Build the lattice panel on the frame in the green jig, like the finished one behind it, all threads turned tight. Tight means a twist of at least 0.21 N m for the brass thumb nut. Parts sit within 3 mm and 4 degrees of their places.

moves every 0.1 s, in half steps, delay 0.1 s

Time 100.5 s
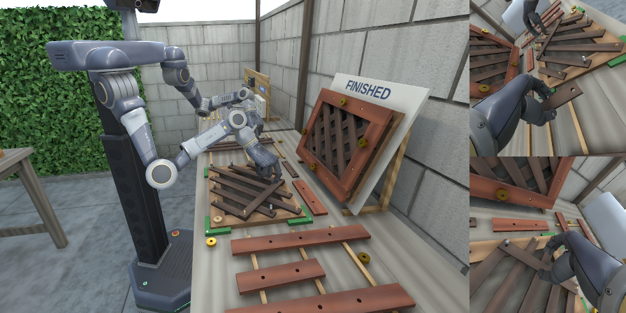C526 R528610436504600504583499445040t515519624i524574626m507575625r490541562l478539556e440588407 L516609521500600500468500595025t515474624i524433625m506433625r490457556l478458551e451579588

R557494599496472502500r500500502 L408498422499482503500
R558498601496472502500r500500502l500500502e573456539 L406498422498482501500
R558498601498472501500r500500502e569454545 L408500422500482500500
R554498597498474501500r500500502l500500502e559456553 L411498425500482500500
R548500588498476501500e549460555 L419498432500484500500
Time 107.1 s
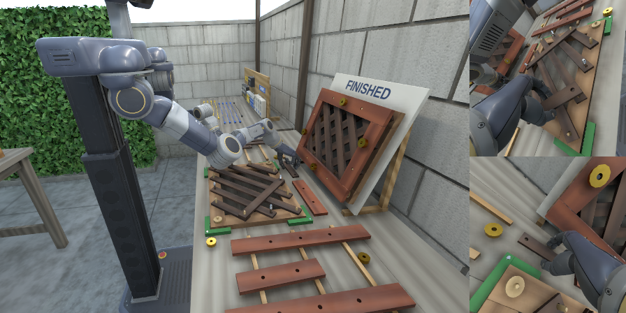C526 R556630489500600500599500514040t517541624i521596626m504596626r490541566l478539560e488575417 L483615479499600498421500561025t515474624i523433625m506433625r490457556l478458551e411590547

R500504500
R500504500
hold
R499502498m500501500
hold
Rt499499500
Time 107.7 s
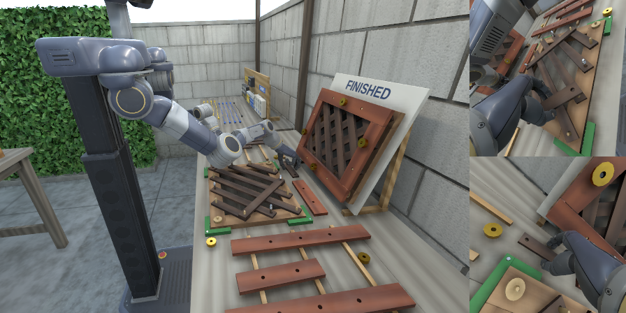C526 R556631490500600500599500514040t517541624i521596626m504596625r490541566l478539560e488575418 L483615479499600498421500562025t515474624i523433625m506433625r490457556l478458551e411590547

Rt498499501i503498500m502496500
Rt498500501i503497500m502495500 L497506499501500502500
L496512500499500503500
Rt499502500i501497500m501495500 L497518499e499492513
Rt499502500i500497500m500495500 L497518499e504490516
Ri500497500m500495500 L497510499e505492511
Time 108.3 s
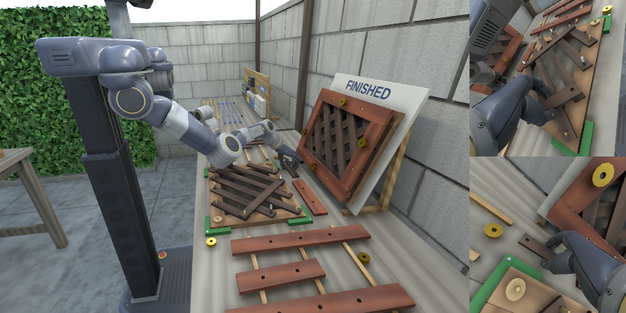C526 R556631490500600500599500514034t516542625i524592626m506589625r490541566l478539560e488575418 L482618479498600498421500561025t515474624i523433625m506433625r490457556l478458551e411589549

Ri500497500m500495500
Ri500497500m500495500 L499500498
Ri500497500m500495500
Rt499500500i500497500m500501500 L499500498
Ri500497500m500501500 L499508498501498497500
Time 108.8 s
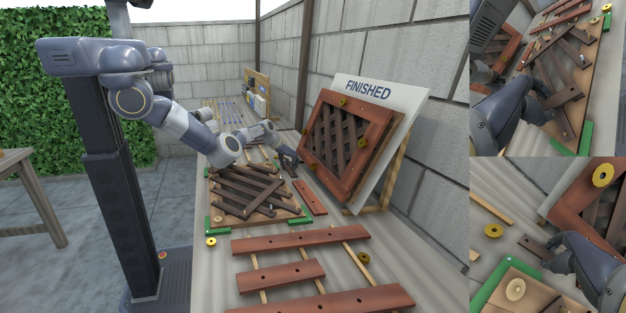C526 R556631490500600501599500515029t516542625i524587626m506584626r490541566l478539560e488575418 L482619479498600498421500562025t515474624i523433625m506433625r490457556l478458551e411588551

Ri500497500 L499518498502498495500e499486518
Ri500496500 L497522499503498492500e501482523
L497520497501498493500e500486520
Rt499504498i500500499m500498500 L497512499500498496500
Rt500508496i500499499m500496499r500500498l501500498
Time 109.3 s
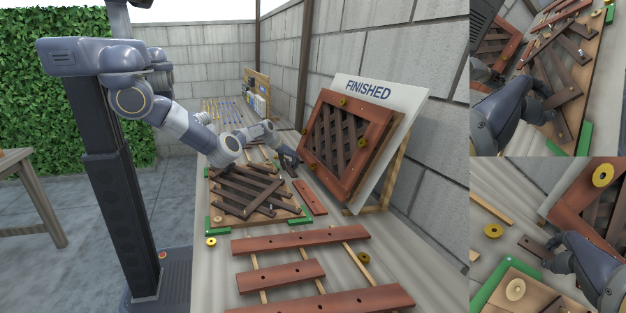C526 R556631490500600501599500514028t516541625i524584626m506585626r490541566l478539560e488575418 L482624479503600499420503560025t515474624i523433625m506433625r490457556l478458551e411585554

Rt500512495i500496500m500494499r500500497 L499502498
Rt501510496l501501497
R498500496i499494500m500494499r500500497 Lt502491499i500505499
R493488494r500500497l501500497 Lt501497500i500502500m500501500
R489472494l500500498 Lt500501500i500499500m500499500
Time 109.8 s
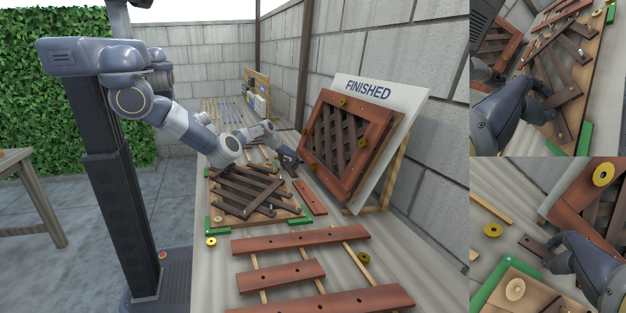C526 R556631490500600500599500514026t516544624i524585625m506584625r490541562l479540556e488575418 L482624479503600499420503560026t515474624i523433625m506433625r490457556l478458551e411585555

R490448498i500495500r500500497l500500498e511488489 Lt500502500i500498500m500498500
R494430496500502500500l500500498e518482490 Lt500503500i500497500m500497500
R493418483500506500500e515486485 Lt500505500i500496500m500496500
R487418464500512500500r500501497l500501498e511492474 L497500499t500507500i500495500m500495500r500502504l500502504
R479442431500522500500 L497484499t500508500r500501504l500501503
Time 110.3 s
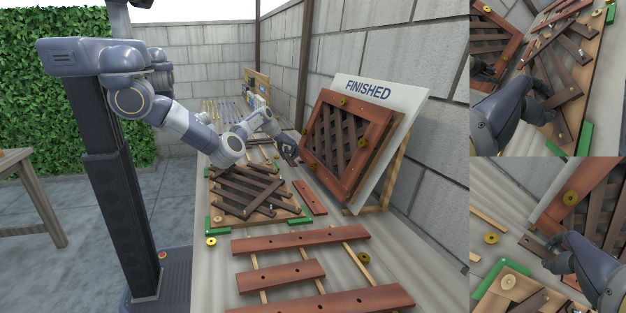C526 R554614487500600500599499511026t516543624i524584625m506584625r490541559l479540553e491573414 L483624479503600499420503560032t515476624i523429626m506428625r490457556l478458551e411585555

R469470400500530500500 L498462501t500507500r500502507l501502506
R462490384500536500500 L501438517500506500500t500502500l501500503
R459498378500540500500r500501499l500501499 L506428539502512499500t500499500r500500504l500500503
R459502378498540501500e455538441 L512448575502518499500r500500502l500500502e494456546
R459502378498540501500e452534444 L518476603501524502500r500500502e475430563
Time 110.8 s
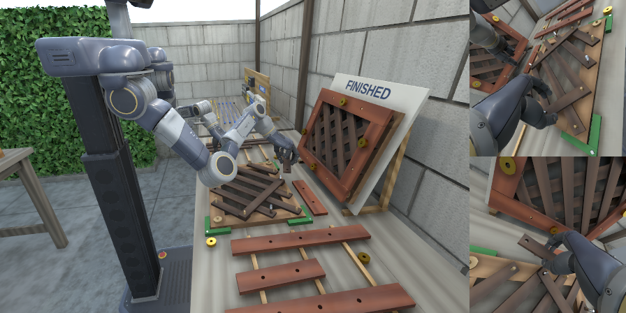C526 R545608459501600501598499479026t516543624i524584625m506584625r490542556l478541551e484581399 L484610485503600499424503565041t515482624i524426626m506425625r490459564l478460557e413583557

R461500377500540500500e445534452 L520492620501528502500t500499500e470418563
R460502380501540502500e439534459 L523496625501530502500r500500502l500500501e475428550
R463504387499538503500e441530469 L523498625501530502500
R469506402498532501500e447524477 L522498623500530500500
R480516437498520501500e460518487 L522498623500532500500l501501501
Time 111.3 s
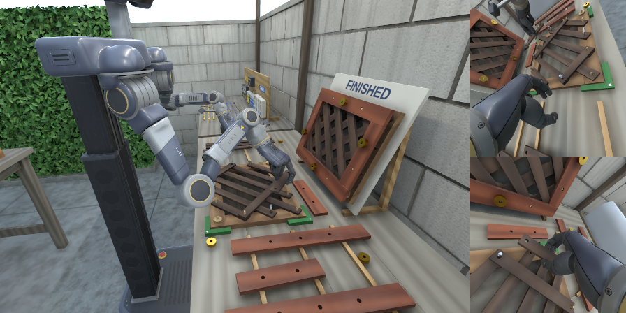C526 R535608427501600501584500446026t516543624i524584625m506584625r490542556l478542551e468591386 L490609520502600500444501583040t515481624i524426626m506425625r490459566l478460559e406565572

R489524470498510501500e472512495 L522498623501532502500
R495518487 L523500625501532502500
R498508494 L523500625501530502500
L522500623503530501500
L520500620503530501500e571466513
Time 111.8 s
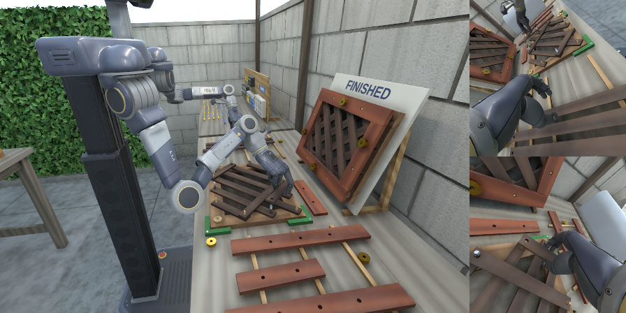C526 R533612421501600500580499440026t516543624i524584625m506584625r490542556l478542551e461594384 L497608555501600499470501595040t515481624i524426626m506425625r490459566l479461560e414557576

L517504601503524501500e569468510
L513510577502518499500e560478503
L507522543502510499500
Rt502509497r499501500 L500530515503504501500
L496522502
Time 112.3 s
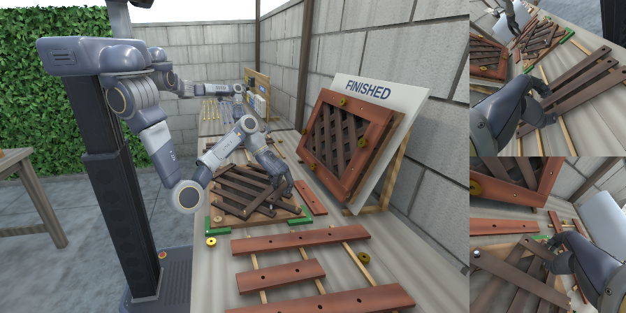C526 R533612421501600500580499440026t516543624i524584625m506584625r490542556l478542551e461594384 L501612576500600499487501599040t515481624i524426626m506425625r490459566l479461560e430551578

hold
hold
hold
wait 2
L500496496
hold
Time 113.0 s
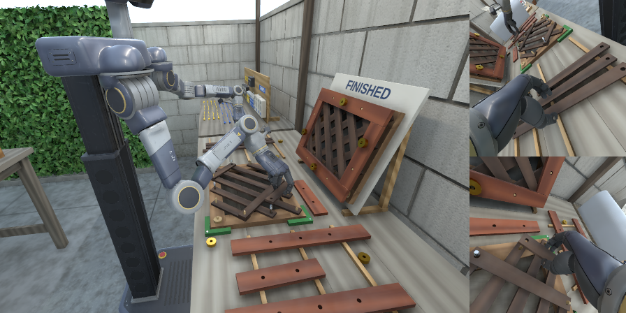C526 R533612421501600500580499440026t517543624i524584625m506584625r489543556l478542551e461594384 L501614576500600500488500599040t515481624i524426626m506425625r490460566l479461560e431552578

hold
hold
R495508498501498497500 L497518497
R493516499500496496500 L495538498
R495518498 L493552499
R497518499 L494554501
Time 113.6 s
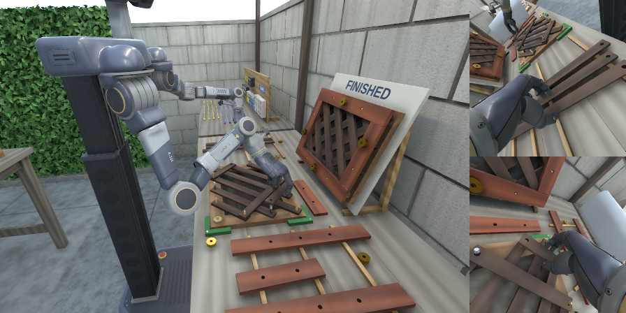C526 R532614421503600500581498442026t517543624i524584625m506584625r489543556l478542551e458595385 L501618576500600500488500599040t515481624i524426626m506425625r490459566l479461560e431554577

R499518498 L497544497e509514492
R499516498t500509497 L498530496e509506496
L499514498
R497502497
hold
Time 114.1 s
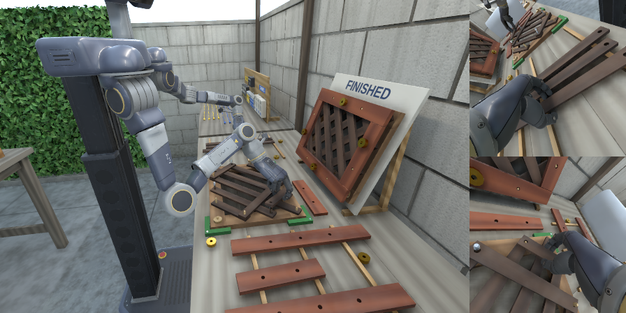C526 R532618421503600500581498442026t517543624i524584625m506584625r489543556l478542551e455596385 L500628576500600500488500599039t515481624i524426626m506428624r490460566l479461560e433558575

Lm501497502
R499500498 Lt500496500i500505500m500501501
R499498498 Lt500495500i500506500m500503501
R498494496502500499500 Li500506500m500504501
R496488495509500492500 Lt500496500i500506500m500504501
R493484494518500486500 Lt500496500i500506500m500504500
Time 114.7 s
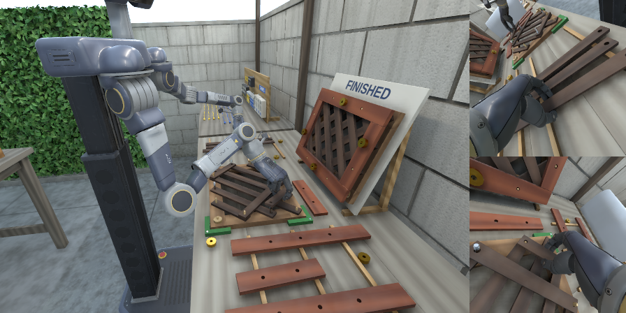C526 R532618421503600501581498442026t517543624i524584625m506584625r489543556l478542551e455596385 L500629576500600500488500599030t515477624i524431626m506432625r490459566l479461560e433558575

R494494496513500490500 Lt500501500i500506500m500499500
R497504499505500496500 Lt500497499i500502499m500501499r500500499
R499506498 Lt501492498i499503498m500503499r500500498l500500498
Lt501486497i499504498m500505498r500500497
Lt501488498m500505499r500500497l501500497
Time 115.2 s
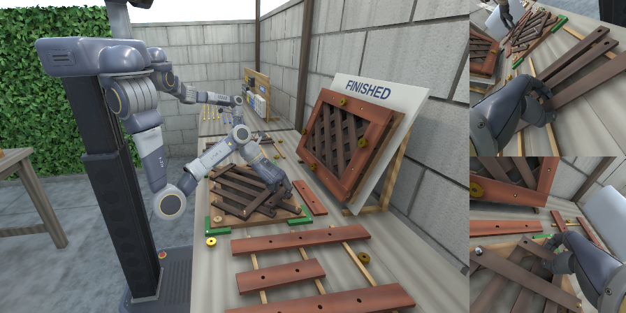C526 R532617420510599509581497441026t516543624i524584625m506584625r489543556l478542551e447599387 L500629576500600500488500599027t515476624i524435625m506434625r490460566l479461559e433558575

R496498500500502500500 Li499506499r500500497
R496498502 Lr500500497l501499497
Lr500500497
R500500500 Lr500500497l500500498
Lr500500497l500500498
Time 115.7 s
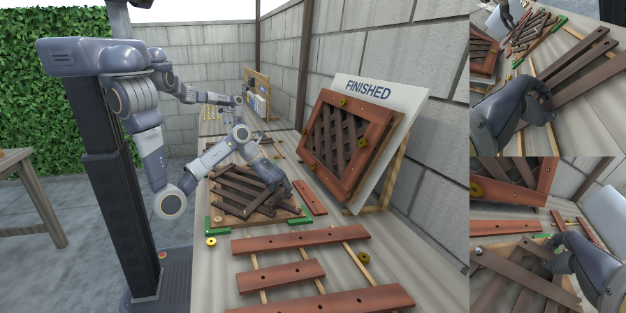C526 R532617421510599509581497441026t516543624i524584625m506584625r489543556l478542551e448599387 L500629576500600500488500599026t515475624i523434626m506434625r490460561l479460555e433558575

R499500498500498500500
R500500496
R498498496500498500500 Lr499499498l500499498
R498498496500498500500
R497500497
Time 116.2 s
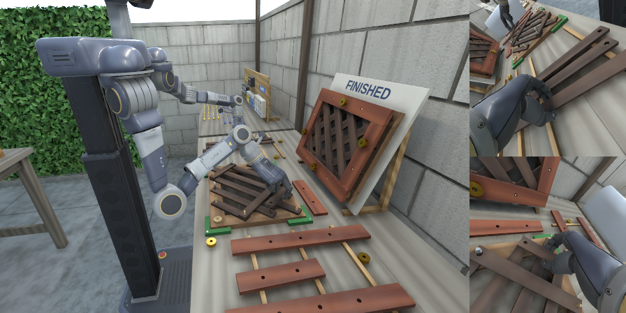C526 R532617421510599509581497442026t516543624i524584625m506584625r489543556l478542551e448599387 L500629576500600500488500599026t515475624i523434626m506434625r490460558l479460552e433558575

R497500497
R497500499 Li500506498r500498499l500499499
R498504501500502500500
R498506501
R499504498
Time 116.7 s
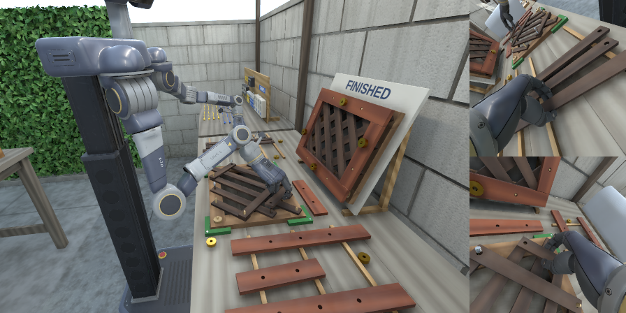C526 R532618420510599509581497442026t516543624i524584625m506584625r489543556l478542551e447599387 L500629576500600500488500599026t515475624i524434625m506434625r490458556l478458551e433558575

hold
hold
R497500499
R497496499502500499500
R498492496509500492500
R499490494514502487500
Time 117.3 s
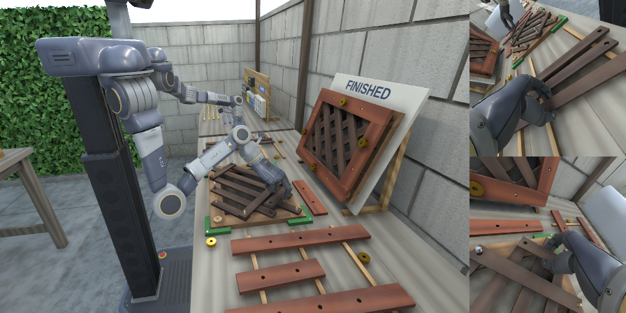C526 R532617421510599509581497441026t516543624i524584625m506584625r489543556l478542551e447599387 L500629576500600500488500599025t515475624i524435625m507434625r490457556l478458550e433558575

R499496494511502491500
R500504496e486502502
R500506500
R502502499
R500500500
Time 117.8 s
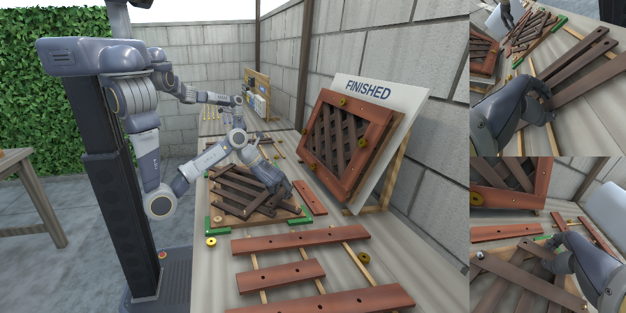C526 R532617420516597516580496441026t516543624i524584625m506584625r489543556l478542551e441600389 L500629576500600500488500599025t515475624i524435625m507434625r490457556l478458550e433558575

R496500502
R494500501
R495498498
R496498495
R497500493
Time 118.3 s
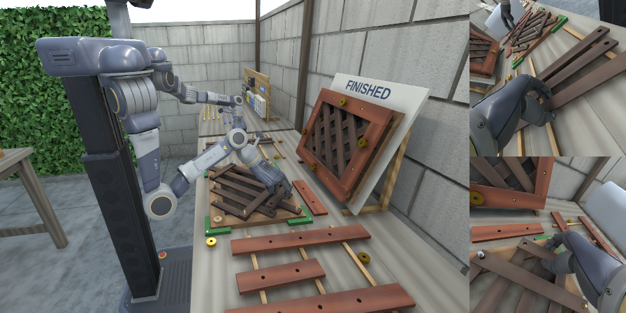C526 R532617421517597516580496441026t516543624i524584625m506584625r489543556l478542551e440600390 L500629576500600500488500599025t515475624i524435625m507434625r490457556l478458550e433558575

R499500494
R500500496
R501500497
R502498499499500498500
R501498502
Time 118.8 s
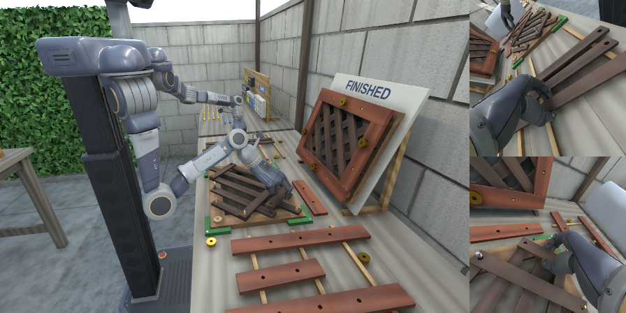C526 R532617420516597516580496441025t516543624i524583625m506584625r489543556l478542551e440600390 L500629576500600500488500599025t515475624i524435625m507434625r490457556l478458550e433558575

Rm500493500
R497502499
R497504497t499506498i500498500
R495506498t499501501i500501500m500499500
R495508498r500499501l501500501
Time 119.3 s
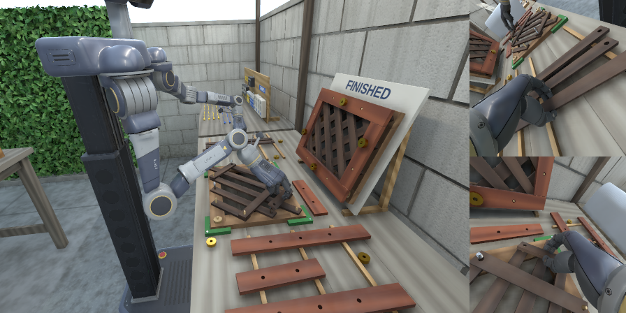C526 R533617420518597516580495441013t517551621i523579625m506579625r489543556l478542551e440600390 L500629576500600500488500599025t515475624i524435625m507434625r490457556l478458550e433558575

R497508497i500501500r500499502l501499502
Rr500499503
Rl500499502
hold
Rt500502499 Lt502489497
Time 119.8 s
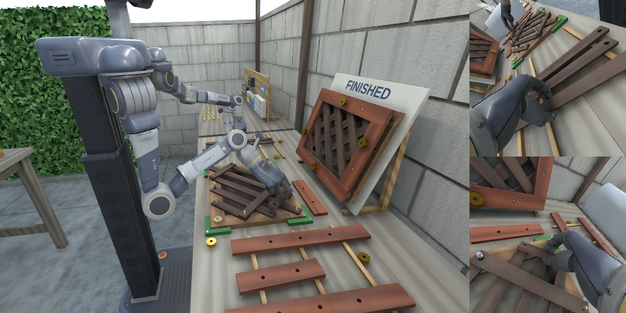C526 R533617420518597515580494441014t516551623i523580625m507580624r490542559l478540554e439601391 L500629576500600500488500599025t515475624i524435625m507434625r490457556l478458550e433558575

R497504499t499492502m499499500r500500502l501500502
R497502499t499476503i500501500m499501501r500500503
R497500497t499466502i500502500m500502501r500498506l501498503
R497498497t500471500m500503501l501498503
R497496499t500480498
R499492498t500490499l500500502
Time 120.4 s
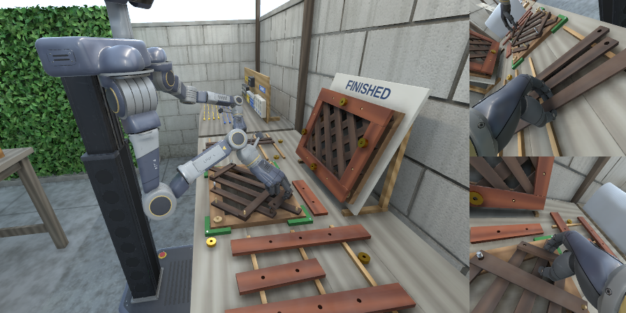C526 R532617420517597516580495441046t515521625i523582625m507582625r490540565l479539557e440601390 L500629576500600500488500599025t516475624i524434625m507434625r490457556l478458550e433558575

R499490498
R497488499499500503500
R499486498494500507500
R501484497489500511500
R500482500487500514500
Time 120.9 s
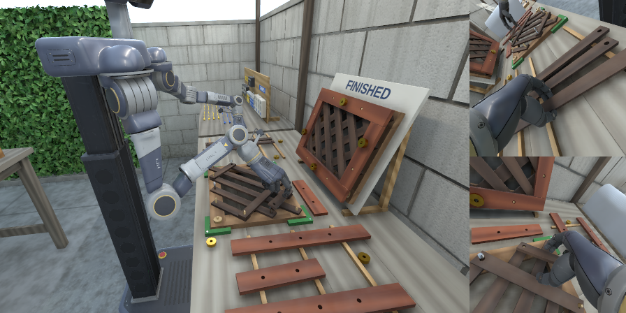C526 R532614420515598514580496441056t515511624i523582625m506583625r490540566l478539559e445599387 L500629576500600500488500599025t516475624i524434625m507434625r490457556l478458550e433558575

R501480502485500517500
R502482499487500516500
R500484500488500512500
R498490501492500508500
hold
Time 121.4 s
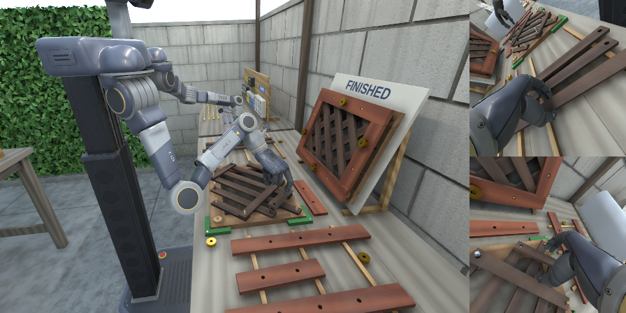C526 R532610420501600501581500441056t515511624i523582625m506583625r490540566l478539559e461593384 L500629576500600500488500599025t516475624i524434625m507434625r490457556l478458550e433558575

hold
hold
hold
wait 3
R506504493503500507500t500506500i500495500m500495500
R515506489505498517500
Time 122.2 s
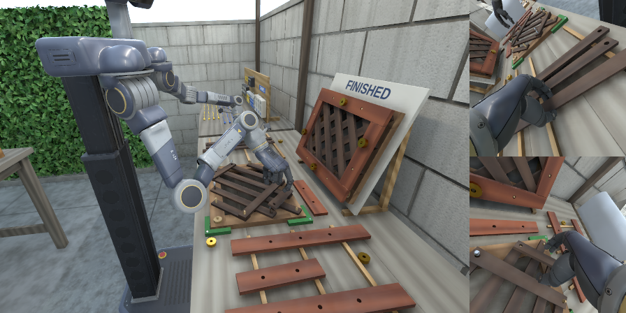C526 R532610420499600500581501441056t515511624i523582625m506583625r490540566l478539559e463593384 L500629576500600500488500599025t516475624i524434625m507434625r490457556l478458550e433558575

R521506487508498523500t500506500i500495500m500495500e540476492
R522508486509500527500t500502500i500499500m500499500
R522508486509500527500t500506499i500497500m500497499r500501499l500501499
R521506487509500527500t500501500i500499500m500499500r500501500l500500501
R519506488508500523500t500505499i500497499m500496499r500500499l501500500
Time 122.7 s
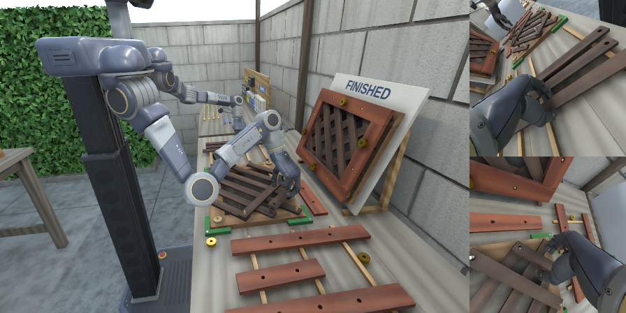C526 R538612417476597508578524442042t515519624i523576625m506577625r490540565l478539559e472587383 L500629576500600500488500599025t516475624i524434625m507434625r490457556l478458550e433558575

R515504489506498519500t500499500i501500500m500499500r500500501l501500501
R508502492505498511500t500499500
Ri500501501 Lt500489498
hold
hold
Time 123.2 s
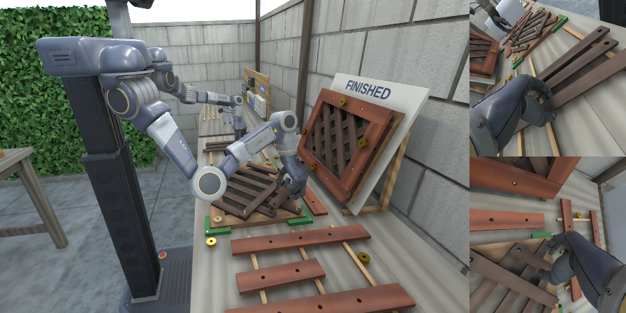C526 R540613416464593511575536444041t515519624i524575626m506575625r490541566l479539560e478583384 L500629576500600500488500599025t516475624i524434625m507434625r490457556l478458550e433558575

R497504499498502501500
R497510499
R496510500
R496510500499500503500
R492516501
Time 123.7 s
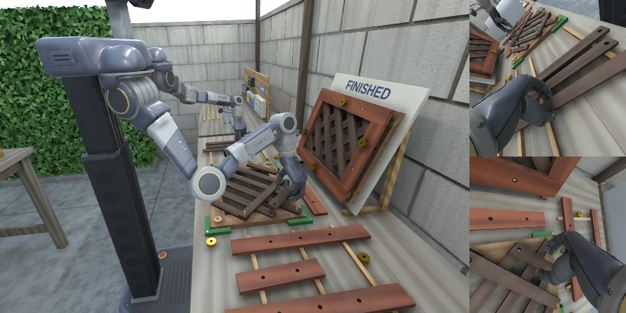C526 R540615416463592511574536443041t515519624i524575626m506575625r490541566l479539560e477584384 L500629576500600500488500599025t515475624i524434625m507434625r490457556l478458550e433558575

R490522502
R489520500
R491514499
R496508500
R497504499
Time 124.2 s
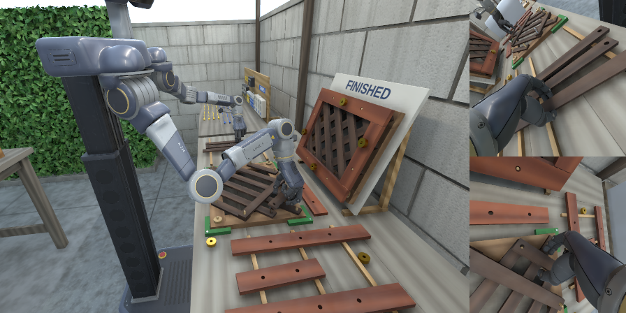C526 R538619417462592510574537443041t515519624i524575626m506575625r490541566l479539560e475586385 L500629576500600500488500599025t515475624i524434625m507434625r490457556l478458550e433558575

hold
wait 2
Rt500505500i500494499m500496500
hold
Ri500494500m500496500
Rt500503500i500496500m500496500
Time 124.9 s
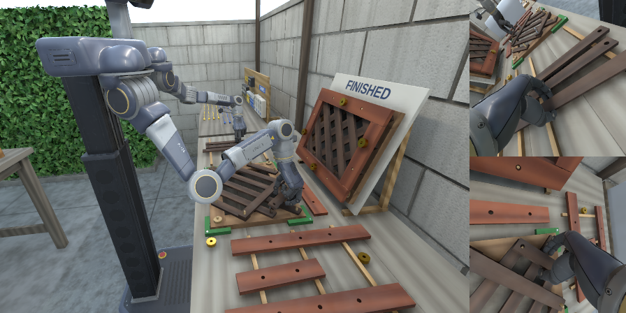C526 R538620417462592510574537443034t515522624i524571625m506572625r490541566l479539560e475586385 L500629576500600500488500599025t515475624i524434625m507434625r490457556l478458550e433558575

Rt500503500i500496500m500496500
Rt500503500i500495500m500496500
Rt500499500i500501500m500496500
Ri500501500m500495500
Rt500504499i500498499m500499499
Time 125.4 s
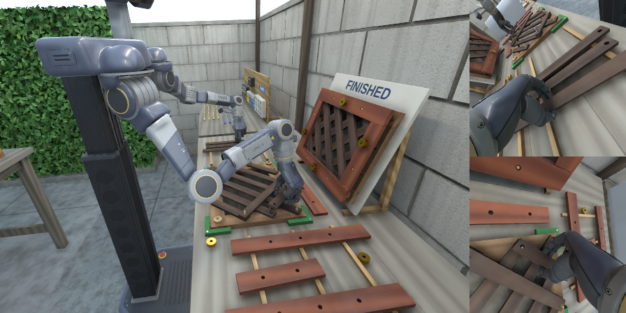C526 R538620417462592510574537443028t515524624i524567626m506567625r490541566l479539560e475586385 L500629576500600500488500599025t515475624i524434625m507434625r490457556l478458550e433558575

Rt500510498i499495499m500499499r500500498l500500498
Rt501514497i499493499m500498498r500500497
Rm500496499l501500497
Rt501511498r500500497
Rt501510498m499495498r500500497l501501497
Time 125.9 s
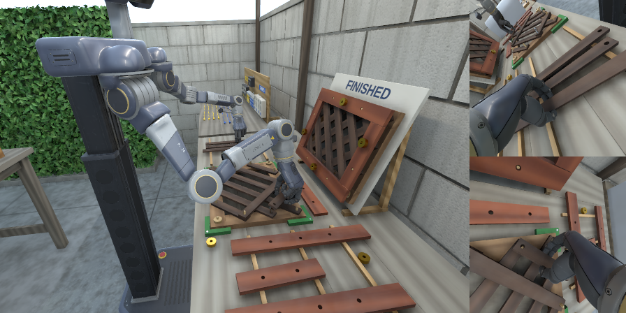C526 R538620417462592510574537443026t515526624i524567625m507567625r490540564l479539557e475586385 L500629576500600500488500599025t515475624i524434625m507434625r490457556l478458550e433558575

hold
Rr500500497l500500498
Rl500500498
R497498499498500496500
R497494497499500492500r500501497l500501498
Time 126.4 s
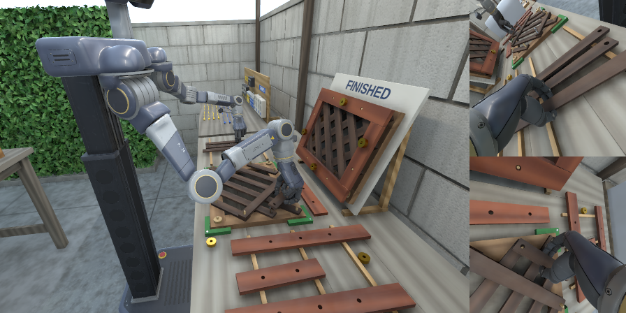C526 R538620417463592510574536443026t515526624i524566626m506567625r490540559l479540554e475586385 L500629576500600500488500599025t515475624i524434625m507434625r490457556l478458550e433558575

R495492498497500488500
R496492500496500484500
R496492500495500483500m500496499r500501499l500501499
R495490498497500482500
R496492500497500484500e486506493
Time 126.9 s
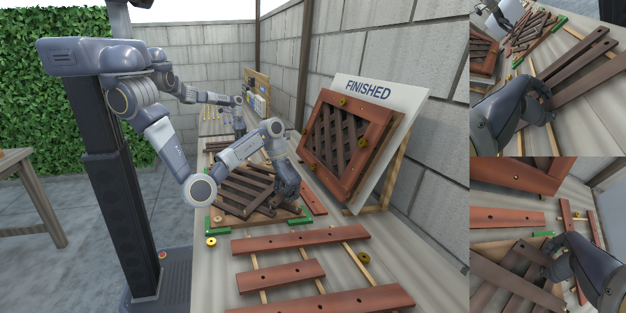C526 R538618417476597507578524442026t515526624i524567626m506567625r490542557l478541551e471588384 L500629576500600500488500599025t515475624i524434625m507434625r490457556l478458550e433558575

R496492500496500484500r500501499
R497492499496500484500
R496492500496500484500
R495492498496502484500
R496492500496500484500
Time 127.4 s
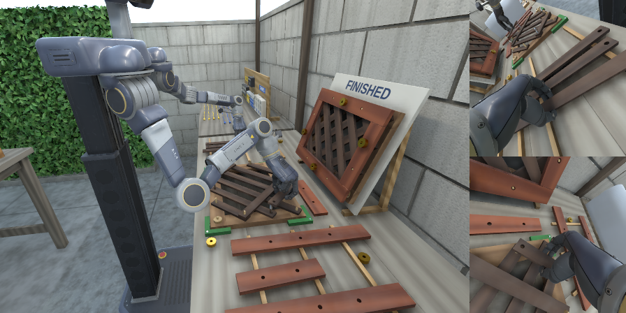C526 R537616417491600503580509441026t515526624i524567626m506567625r490543556l478541551e466591383 L500629576500600500488500599025t515475624i524434625m507434625r490457556l478458550e433558575

R497494499497500488500
hold
R499502498
hold
hold
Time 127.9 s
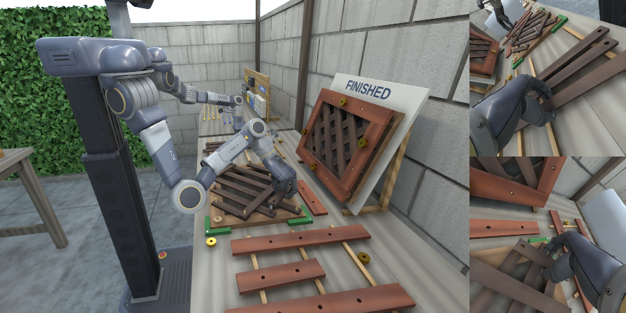C526 R538615417497600501581503441026t515526624i524567626m506567625r490543556l478541551e463593383 L500629576500600500488500599025t515475624i524434625m507434625r490457556l478458550e433558575

hold
R491498499502502495500
R486496502505504491500
R488498503504504494500
hold
hold
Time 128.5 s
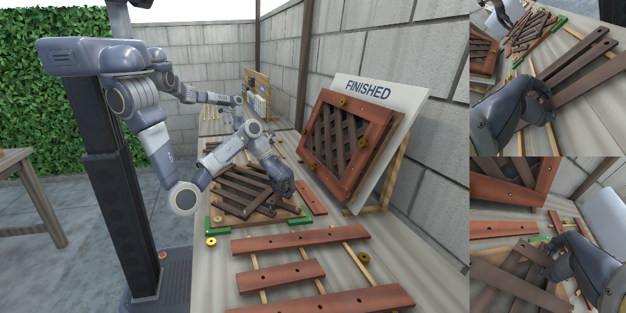C526 R536615418502600503579501439026t515526624i524567626m506567625r490543556l478541551e459594384 L500629576500600500488500599025t515475624i524434625m507434625r490457556l478458550e433558575

hold
R497506499499500498500
R496514500497500499500 Lt502489497i499505499
R497518499
R497518499
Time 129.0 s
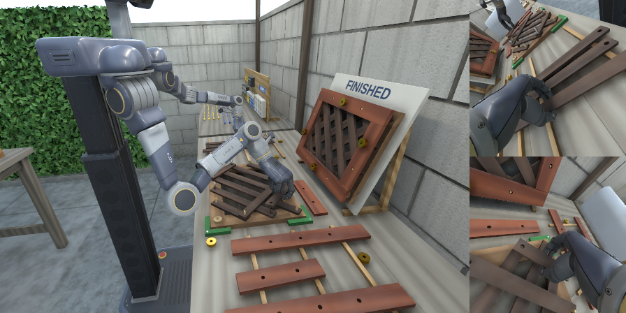C526 R536617418502600502579500439026t515526624i524567626m506567625r490543556l478541551e458595384 L500629576500600500488500599025t515475624i524434625m507434625r490457556l478458550e433558575

R497512499
hold
hold
hold
R499508498501500497500
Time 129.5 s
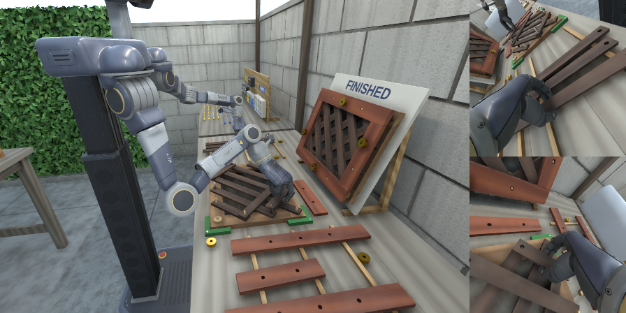C526 R536619418502600502579500439026t515526624i524566626m506567625r490543556l478541551e457595385 L500629576500600500488500599025t516475624i524434626m507434625r490457556l478458550e433558575

R498516496t500510498i499493498
R497520497504500498500
R497520499504500498500
R497514499
hold
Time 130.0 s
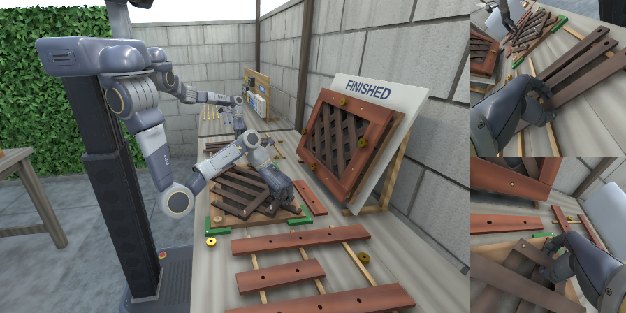C526 R536624418504600504579500439026t515526624i523567625m506567625r490543556l478541551e453597386 L500629576500600500488500599025t516475624i524434626m507434625r490457556l478458550e433558575

hold
Rt500507498i500495498m500497499 L497488499
Rt500502500i500498500m500499500 L497472499
Rt500499500i500501500m500501500 L499450498t500490498m500506498
Rt500498500i500502500m500502500 L499434492
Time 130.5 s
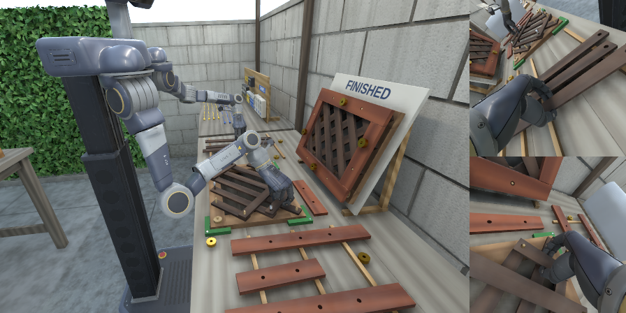C526 R536624418504600504579499439027t515525624i524567626m506567625r490543556l478541551e453597386 L500625576500600500488500599025t516475624i524434626m507434625r490457556l478458550e432557575

Rt500497500i500503500m500503500 L498426475500496500500e478476514
R497498499t500495500i500504500m500504500 L501428452499490498500e471480513
R497484497t500493500i500506500m500506500r500500503l500500503 L504452422500484500500e465498504
R498464494t500496500i500504500m500505500r500499504l500499503e517492489 L504478396500480500500e468514496
R495438489499492498500m500503500r500498507l501498506e523488482 L504492381500478500500e471522493
